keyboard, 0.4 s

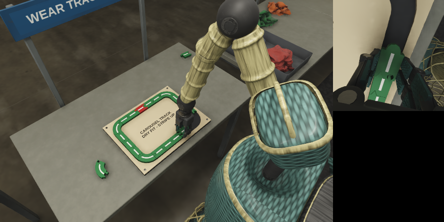R 92 1040 711, 0 100 0, 67 0 -74, 43. Base. Camera 1090, 0 78 63, 100 0 0

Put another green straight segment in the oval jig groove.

> f11 s1 x9
